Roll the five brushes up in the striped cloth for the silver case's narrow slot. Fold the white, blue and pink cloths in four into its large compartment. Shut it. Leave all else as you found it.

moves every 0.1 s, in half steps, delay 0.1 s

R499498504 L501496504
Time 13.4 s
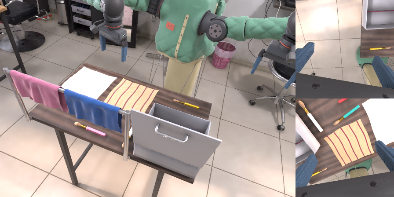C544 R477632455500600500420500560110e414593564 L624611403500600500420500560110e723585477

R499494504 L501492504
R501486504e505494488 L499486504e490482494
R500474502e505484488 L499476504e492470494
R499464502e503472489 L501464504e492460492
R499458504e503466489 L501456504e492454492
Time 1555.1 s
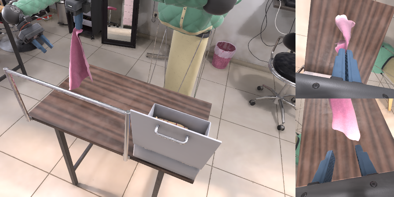C544 R392654489572564472464500407039e396616625 L438612471487599505535500594002e568551433

hold
hold
hold
hold
hold
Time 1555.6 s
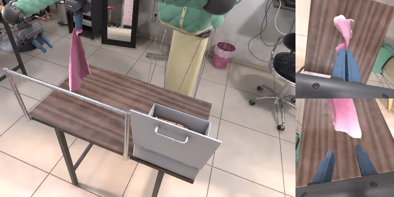C544 R392654489572564472464500407039e396616625 L438612471487599505535500594002e568551433

hold
hold
hold
hold
hold
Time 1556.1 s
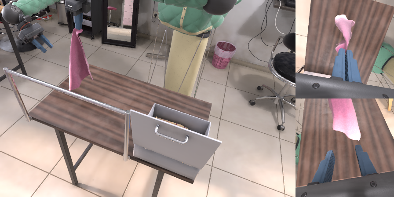C544 R392654489572564472464500407039e396616625 L438612471487599505535500594002e568551433

hold
hold
hold
hold
hold
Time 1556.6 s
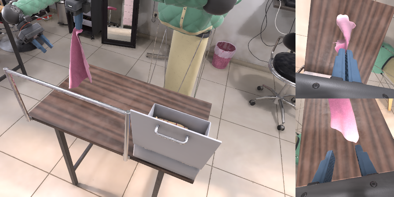C544 R392654489572564472464500407039e396616625 L438612471487599505535500594002e568551433

hold
hold
hold
hold
hold
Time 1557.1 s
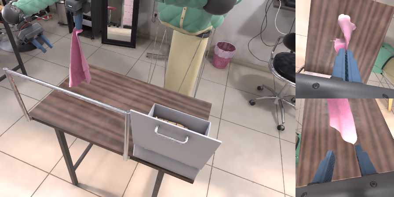C544 R392654489572564472464500407039e396616625 L438612471487599505535500594002e568551433

L504496501498502500500
L502496500494506500500
L502496500491508498500
L502496500489510499500
L501496498487512499500
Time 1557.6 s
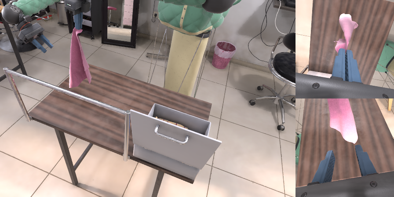C544 R392654489572564472464500407039e396616625 L438612471488599501539503592002e567550434

L501498498485514500500
L500498498485516498500
L499496496483516498500
L499496496481518497500
L500496498481520497500
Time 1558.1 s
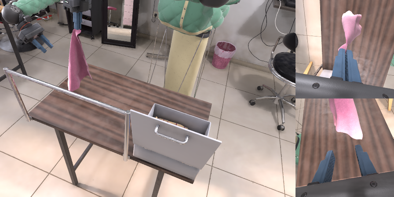C544 R392654489572564472464500407039e396616625 L437612469489599489552515584002e564547436

L500498498479520497500
L499498496479520497500e472486520
L497496497479522497500
L497494495479522497500
L499496494479522497500
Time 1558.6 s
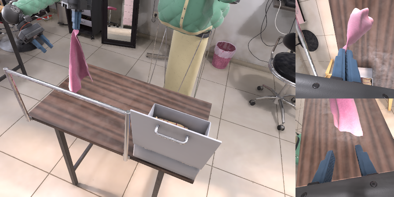C544 R392654489572564472464500407039e396616625 L436612469489596474566526571002e561541440

L499496494479520497500
L497498497479520497500
L498496499479522497500
L497496497479522497500
L497494495479520497500
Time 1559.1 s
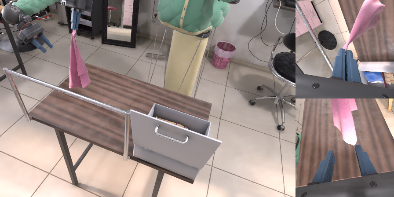C544 R392654489572564472464500407039e396616625 L434612467485589457580537548002e558536443

L497496497477520498500e476490519
L497496497478520495500
L497496497478520493500
L499496496477516491500
L499496496475514490500
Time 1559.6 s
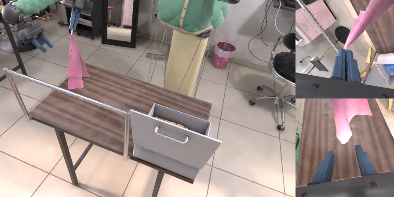C544 R392654490572564472464500407039e396616625 L432612466480580443588540525002e556531447

L499494496474514488500
L497494497476514488500
L499496496477514489500e468492529
L499496496477514489500
L499494494477514489500
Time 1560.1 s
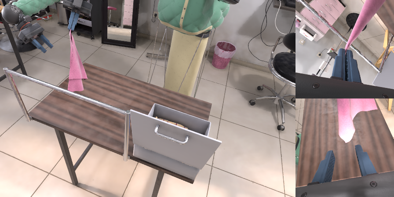C544 R392654489572564472464500407039e396616625 L431612465480568430594533505002e550526453

L497494495475514490500
L499496496475514490500
L499494496477514489500
L497494497479514489500
L497496497479514489500
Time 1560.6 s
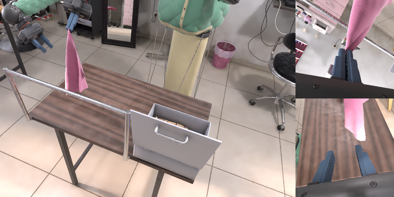C544 R392654489572564472464500407039e396616625 L429611463476554419596523486002e545521460

L498496499479512491500
L500496498482510492500e472500526
L500496498482510492500
L500496498483510492500
L500496500486508493500
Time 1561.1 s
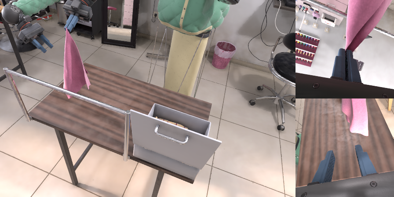C544 R392654489572564472464500407039e396616625 L428611462471541413596511473002e541517466

L501494498488508495500
L501494498488506495500
L500496498489506497500
L500498500491506496500
L502498501493504496500
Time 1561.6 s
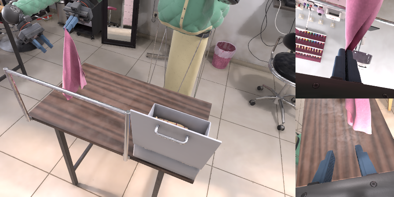C544 R392654489572564472464500407039e396616625 L427611462468533411594503467002e539515469

L502496501495502497500
hold
L504496499
hold
hold
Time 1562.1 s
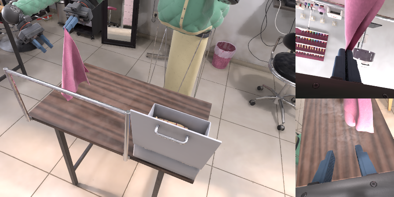C544 R392654489572564472464500407039e396616625 L427611462467531411594500465002e538515471

hold
hold
hold
L506498500
hold
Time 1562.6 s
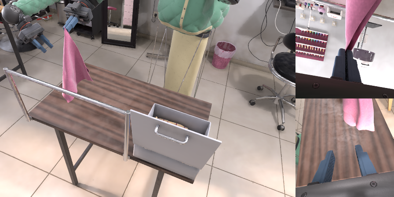C544 R392654489572564472464500407039e396616625 L427611462467531411594500465002e538515470

hold
hold
hold
hold
hold
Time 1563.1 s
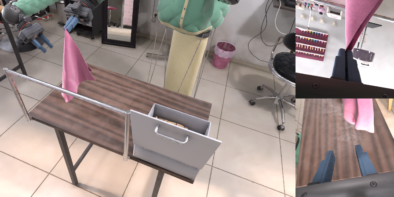C544 R392654489572564472464500407039e396616625 L427611462467531411594500465002e538515470

hold
hold
hold
hold
hold
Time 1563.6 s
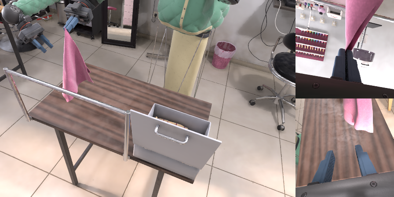C544 R392654489572564472464500407039e396616625 L427611462467531411594500465002e538515470

hold
hold
hold
hold
hold
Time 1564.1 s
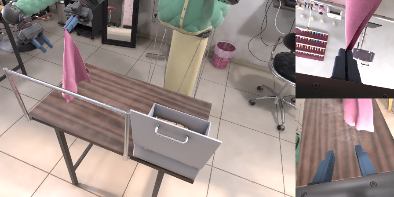C544 R392654489572564472464500407039e396616625 L427611462467531411594500465002e538515470

hold
hold
hold
hold
hold
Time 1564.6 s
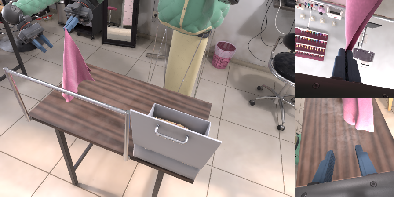C544 R392654489572564472464500407039e396616625 L427611462467531411594500465002e538515470

R502498501 L504496501500506500500
R500498502 L505496503500510500500
R501498504500500498500 L507496504500512500500
R501498504 L506496507500514500500
R499500504500500498500 L506496507500516500500
R499498504499500496500 L508496506500518500500
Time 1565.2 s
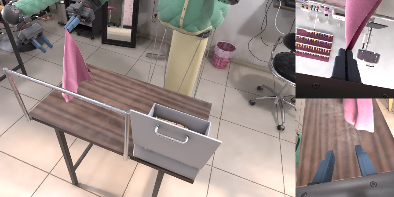C544 R391655490573563472464500407039e396617625 L428611462460531414591500458002e541514469

R500500506 L508496506500520502500e511502487
R500500506497500497500 L508496508500522502500
R500500506497500497500 L509496510500526500500
R498502509499500496500 L509498510500528500500
R498502509499500496500 L509498512500528500500e530526457
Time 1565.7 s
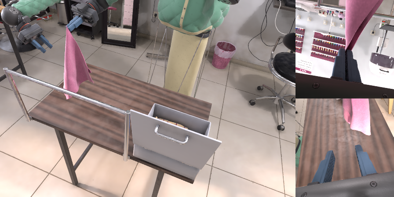C544 R390656491575560471465500406039e396618626 L429610464444531423581500441002e548510465

R498504509499500496500 L511498512500530500500e540542440
R498504507497500495500 L511498512500532500500e541538444
R498504507497500495500 L509496512500534502500e537522460
R497504511499500494500 L508496516500534502500e535518466
R497504513499500494500 L509496518500534500500
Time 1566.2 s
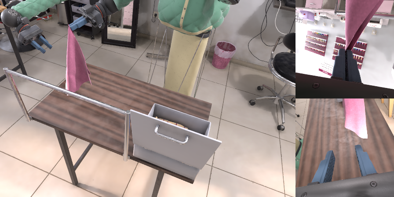C544 R389657493577556470465499407039e397619627 L430611467425531442562500421002e560514454

R499504513499500494500 L510496516500534500500
R499504511499500496500 L510496516500534500500
R498504509497500497500 L512498515500534500500
R500504506497500495500 L512496515500536502500
R500504508499500494500 L510496516500536502500
